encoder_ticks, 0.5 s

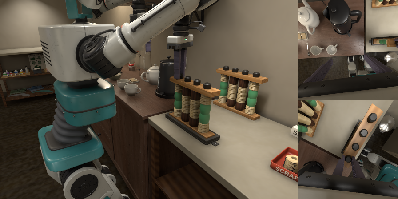R joints 130 34 -116 105 121 -81 135, 420 -144 220, 0 0 -100, -96 -28 0, 27. L joints 127 35 -96 99 123 -100 66, 400 141 314, 0 0 -100, 0 -100 0, 128. Torso joints 347. Base. Camera -153 -771 443, 51 78 -37, 83 -56 -2
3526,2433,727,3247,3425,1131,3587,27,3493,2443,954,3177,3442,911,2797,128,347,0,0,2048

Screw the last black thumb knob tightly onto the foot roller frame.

3532,2435,730,3246,3430,1123,3590,43,3493,2443,955,3177,3442,911,2798,128,347,0,0,2048
